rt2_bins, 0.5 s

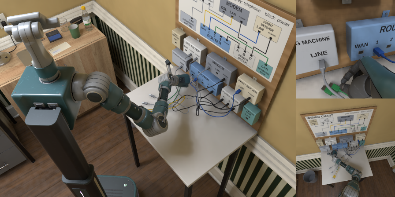R 538 -506 48, 61 8 -79, 13 -99 0, 0, tips 14 42 124, 17 53 125, 6 43 68, -10 41 60, -22 41 55. Base. Camera -626 -485 1248, 64 11 -76, 8 -99 -8

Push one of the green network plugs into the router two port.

0 128 127 128 128 128 128 255 128 118 129 127 136 129 128 128 132 128 128 131 128 126 131 128 128 128
